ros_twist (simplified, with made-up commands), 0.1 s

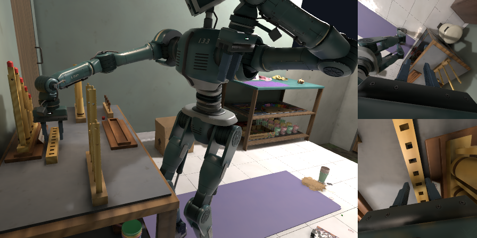R 610 -248 52, 0 2 -100, 93 -37 -1, 42. L 332 317 367, -1 -19 -98, 100 -1 -1, 34. Base. Camera 882 660 456, -69 -64 -33, -69 72 8

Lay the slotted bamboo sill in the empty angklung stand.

right_twist: {linear: {x: -0.001, y: -0.013, z: -0.044}, angular: {x: -0.03, y: 0.04, z: 0.00}}
right_gripper: {position: 0.002}
left_twist: {linear: {x: 0.215, y: 0.072, z: -0.004}, angular: {x: 0.18, y: -0.05, z: 0.00}}
left_gripper: {position: 0.034}
cmd_vel: {linear: {x: 0.000, y: 0.000}, angular: {z: 0.00}}
